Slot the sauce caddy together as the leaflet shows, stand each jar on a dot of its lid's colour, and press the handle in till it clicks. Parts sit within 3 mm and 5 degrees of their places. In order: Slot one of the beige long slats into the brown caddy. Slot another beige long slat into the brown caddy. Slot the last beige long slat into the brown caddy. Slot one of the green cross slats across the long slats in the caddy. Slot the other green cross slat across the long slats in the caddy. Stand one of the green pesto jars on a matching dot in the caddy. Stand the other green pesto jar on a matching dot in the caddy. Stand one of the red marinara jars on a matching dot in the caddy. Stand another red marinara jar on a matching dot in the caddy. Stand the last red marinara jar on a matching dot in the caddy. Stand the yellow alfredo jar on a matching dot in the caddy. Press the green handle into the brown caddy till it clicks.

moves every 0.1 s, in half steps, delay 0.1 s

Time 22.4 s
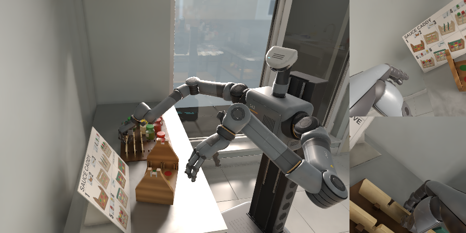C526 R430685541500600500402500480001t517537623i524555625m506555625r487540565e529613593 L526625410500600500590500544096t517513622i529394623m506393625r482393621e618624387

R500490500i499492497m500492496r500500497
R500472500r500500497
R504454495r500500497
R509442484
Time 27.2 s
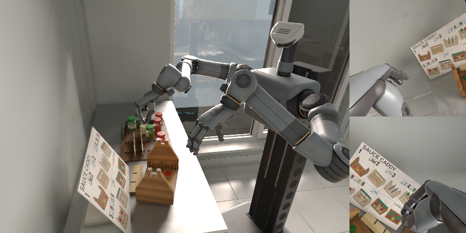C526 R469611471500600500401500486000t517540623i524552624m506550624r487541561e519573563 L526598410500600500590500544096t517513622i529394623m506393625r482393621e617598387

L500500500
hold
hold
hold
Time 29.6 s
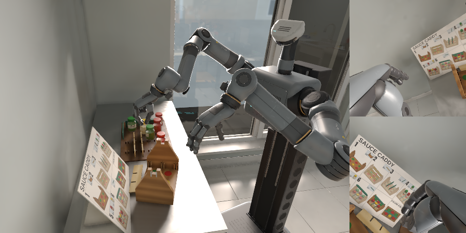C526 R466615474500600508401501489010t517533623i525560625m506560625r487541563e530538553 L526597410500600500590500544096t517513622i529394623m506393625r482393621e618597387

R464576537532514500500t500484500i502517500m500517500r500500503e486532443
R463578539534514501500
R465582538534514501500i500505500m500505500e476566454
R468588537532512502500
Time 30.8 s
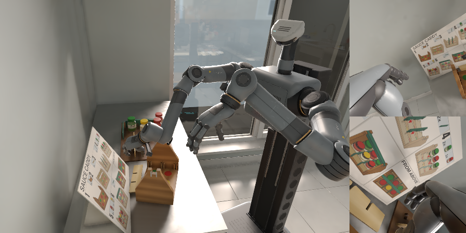C526 R453670491507586550400503508052t517513624i527581625m506581625r487540567e522578528 L526597410500600500590500544096t517513622i529394623m506393625r482393621e618597387

R500552500
R499550502
R500544500
R502538501
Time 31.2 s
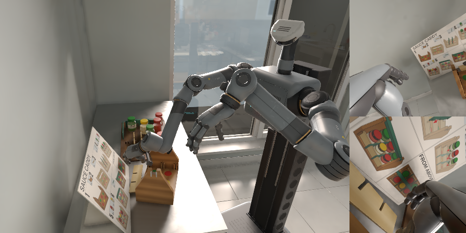C526 R453682490507587550400503508052t517513624i527581625m506581625r487540567e523590527 L526597410500600500590500544096t517513622i529394623m506393625r482393621e618597387

R500522500
hold
hold
hold
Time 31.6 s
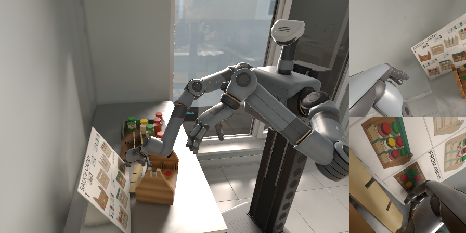C526 R453686490506587550400503508052t517513624i527581625m506581625r487540567e524595526 L526597410500600500590500544096t517513622i529394623m506393625r482393621e618597387

R504508500
R507516499501500503500
R507520499
R503516499
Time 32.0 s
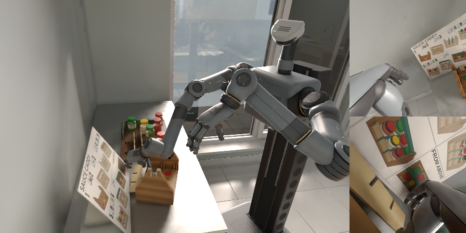C526 R454688490505586550400502508052t517513624i527581625m506581625r487540567e525596525 L526597410500600500590500544096t517513622i529394623m506393625r482393621e618597387

R503516499
R502516501
R500512500
R498510499
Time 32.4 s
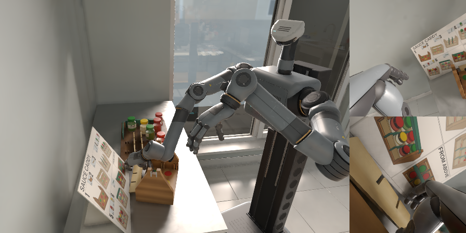C526 R454691490505586550400502508052t517513624i527581625m506581625r487540567e526599524 L526597410500600500590500544096t517513622i529394623m506393625r482393621e618597387

hold
hold
hold
hold
Rt500506500i500495500m500495500
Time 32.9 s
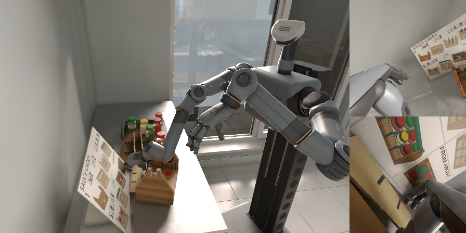C526 R454692490505587550400501508052t517513624i527581625m506581625r487540567e527601524 L526597410500600500590500544096t517513622i529394623m506393625r482393621e618597387

R500502500
Rt500506500i500495500m500495500
R502502501t500504500i499494500m500495500
Rt500499500i500499500m500495500
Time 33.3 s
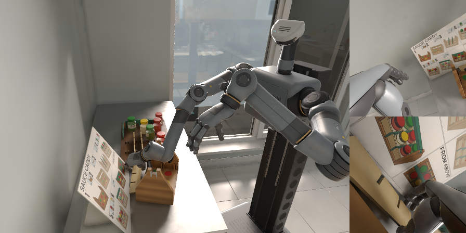C526 R454692490505587550400501508043t516518624i526578625m506576625r487540567e527601524 L526597410500600500590500544096t517513622i529394623m506393625r482393621e618597387

Rm500495500
R502500501m500495500
R502494501m500495500
R500486500m500494500
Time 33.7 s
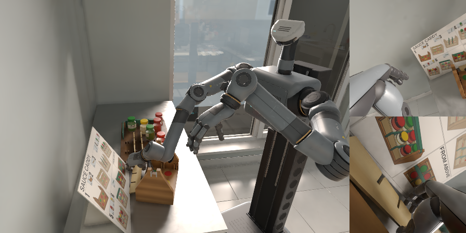C526 R454692490505587550400501508041t516516624i526578625m506569625r487540567e526600524 L526597410500600500590500544096t517513622i529394623m506393625r482393621e618597387

R499480502m500494500
R499480502m500494500
R500476500m500494500
R500472500m500494500e493468501
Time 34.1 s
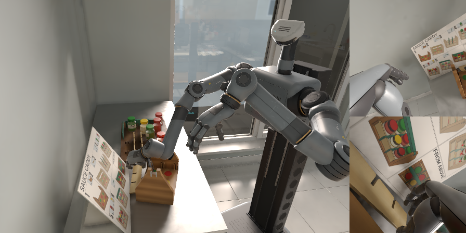C526 R454688490505587550400501508037t516516624i526578625m506562625r487540567e525597525 L526597410500600500590500544096t517513622i529394623m506393625r482393621e618597387

R500466500m500494500e491466505
R500460500m500494500e491464511
R502454501m500494500e490460513
R502448501t501509499i500495499m500498498r500500499e492456514
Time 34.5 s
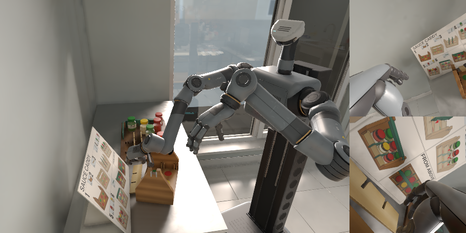C526 R454680490505587550400501508033t516516624i526578625m506554625r487540567e523590527 L526597410500600500590500544096t517513622i529394623m506393625r482393621e618597387

R500438500t500505500i500496500m500498500r500500499e492452514
R500432500t500507500i499494500m500499500r500499500
R502440501t500505500i500495500r500500501
R500452500t500506500i499494500
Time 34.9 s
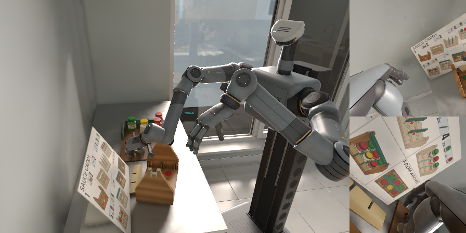C526 R454669490505587550400501508023t517522624i526573625m506552625r487540566e521580530 L526597410500600500590500544096t517513622i529394623m506393625r482393621e617597387

R500474500t500506500i499494500
R500492500t500505500i499494500
Rt500505500i499494500
Rt500505500i499494500
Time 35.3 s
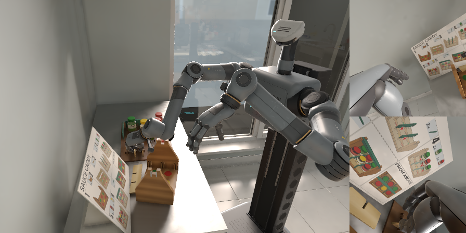C526 R454662490505586550400501508011t517530624i525564625m506551625r487540567e521575532 L526597410500600500590500544096t517513622i529394623m506393625r482393621e617597387

Rt500505500i499494500
Rt500505500i499493500
Rt500499500i500501500m500509500
Rt500492500i501507499m500516501
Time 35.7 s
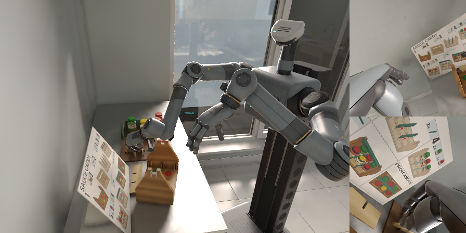C526 R454662490505586550400501508002t517535624i524558625m506551625r487540567e521575532 L526597410500600500590500544096t517513622i529394623m506393625r482393621e617597387

Rt500486500i501511500m500518500
Rt500483500i501512500m500517500
Rt500482500i501514500m500517499
Rt500482500i502518500m500513500
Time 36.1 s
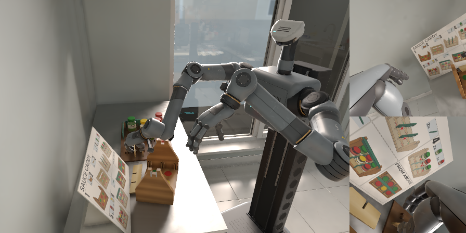C526 R454662490505586550400501508035t517520624i526569625m506573625r487540567e521575532 L526597410500600500590500544096t517513622i529394623m506393625r482393621e617597387

Rt500483499i502519500m500515500
Rt500484500i502520500m500518500
Rt501487500i502519499m500519500
Rt501491499i501515498m500515499
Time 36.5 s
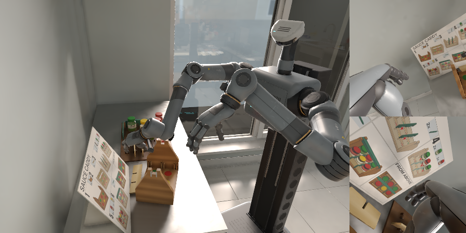C526 R454662490505586550400501508080t517498624i528595625m506595625r487540567e521575532 L526597410500600500590500544096t517513622i529394623m506393625r482393621e617597387

Rt500491498m500509500
Rm500504500
R501500498498500499500
R504504491492500499500
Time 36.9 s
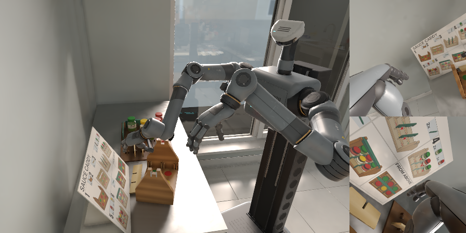C526 R454662490505586550400501508096t517488622i529606623m506607625r487540567e521575532 L526597410500600500590500544096t517513622i529394623m506393625r482393621e617597387

R509508482484498496500
R514510476478498496500
R516514470474498494500
R515516467473498493500
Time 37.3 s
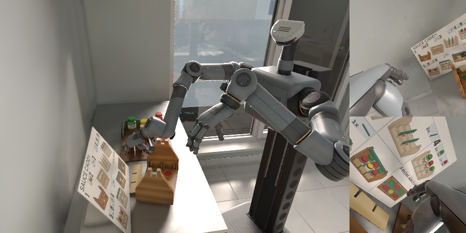C526 R456664485507592539400505507096t517487622i529606623m506607625r487540567e520575534 L526597410500600500590500544096t517513622i529394623m506393625r482393621e617597387

R516516465473498493500e496500516
R516518465473498493500e498498516
R515520467472498495500
R516532470474498494500
